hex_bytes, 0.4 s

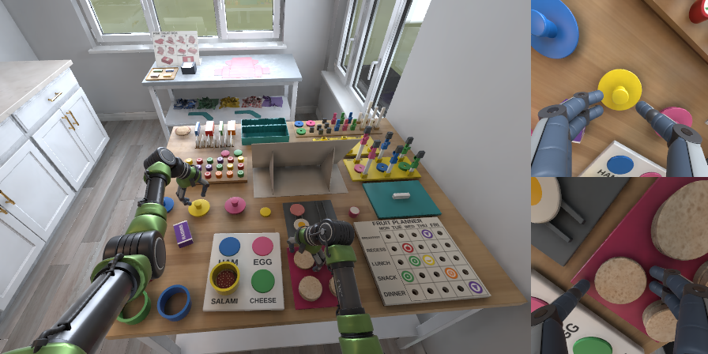R 135 807 405, 1 100 0, 79 -1 -61, 82, tips 0 -50 145, 12 49 147, -12 49 146. L -277 749 629, 1 100 1, 83 -1 55, 44, tips 0 31 145, 12 -30 146, -12 -30 146. Base. Camera 1691, 0 71 70, 100 0 0

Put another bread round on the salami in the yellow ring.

8008008008008008009248008A180080076A8008007627FF800800800800800800A68800800800800800800800800800800800800
